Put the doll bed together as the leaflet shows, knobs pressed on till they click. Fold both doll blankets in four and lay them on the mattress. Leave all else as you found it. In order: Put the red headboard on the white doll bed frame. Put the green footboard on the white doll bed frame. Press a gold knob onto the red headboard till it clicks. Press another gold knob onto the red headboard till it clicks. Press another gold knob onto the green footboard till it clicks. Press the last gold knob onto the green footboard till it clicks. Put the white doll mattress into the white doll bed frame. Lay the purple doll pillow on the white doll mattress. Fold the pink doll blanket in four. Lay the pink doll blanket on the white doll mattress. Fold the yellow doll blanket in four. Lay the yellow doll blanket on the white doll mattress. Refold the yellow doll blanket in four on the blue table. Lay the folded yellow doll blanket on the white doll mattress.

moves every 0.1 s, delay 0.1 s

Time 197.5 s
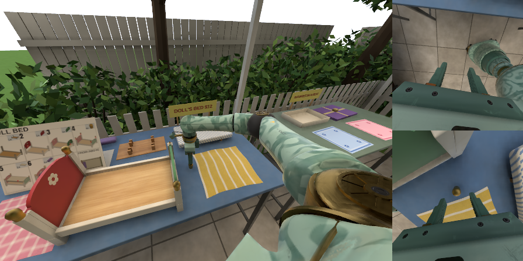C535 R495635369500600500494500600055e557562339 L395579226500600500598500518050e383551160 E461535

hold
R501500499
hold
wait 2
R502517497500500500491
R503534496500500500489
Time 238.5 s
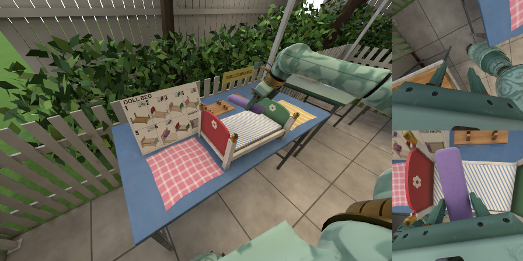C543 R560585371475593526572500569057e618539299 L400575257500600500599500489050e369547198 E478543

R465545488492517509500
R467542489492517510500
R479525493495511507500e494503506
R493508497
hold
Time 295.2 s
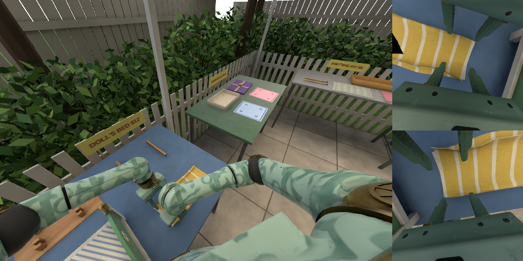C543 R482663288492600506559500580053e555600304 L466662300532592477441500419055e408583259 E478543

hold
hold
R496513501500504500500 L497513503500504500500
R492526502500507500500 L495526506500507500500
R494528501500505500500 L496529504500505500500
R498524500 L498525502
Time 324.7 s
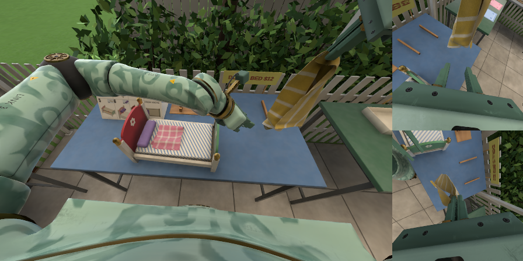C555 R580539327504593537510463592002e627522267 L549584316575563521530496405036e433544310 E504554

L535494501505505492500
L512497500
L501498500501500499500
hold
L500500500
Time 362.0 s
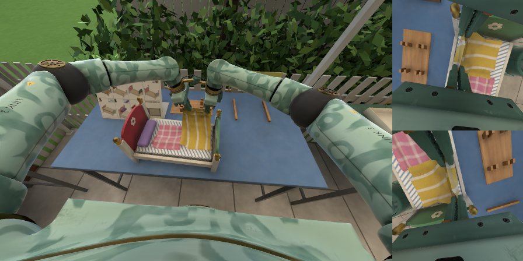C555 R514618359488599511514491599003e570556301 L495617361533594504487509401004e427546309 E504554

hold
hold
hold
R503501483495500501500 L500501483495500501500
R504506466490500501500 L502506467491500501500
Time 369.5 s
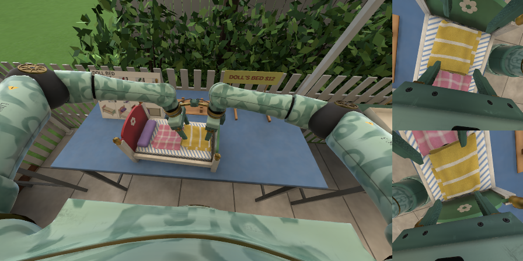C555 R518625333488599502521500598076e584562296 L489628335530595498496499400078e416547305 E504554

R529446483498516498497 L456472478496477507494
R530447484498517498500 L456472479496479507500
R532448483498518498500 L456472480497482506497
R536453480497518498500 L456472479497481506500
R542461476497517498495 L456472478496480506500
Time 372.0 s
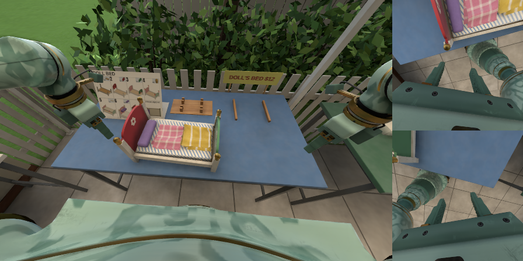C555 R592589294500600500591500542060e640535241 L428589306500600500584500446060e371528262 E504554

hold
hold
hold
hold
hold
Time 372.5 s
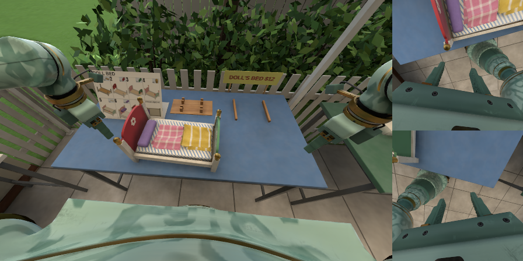C555 R592589294500600500591500542060e640535241 L428589306500600500584500446060e371528262 E504554

done
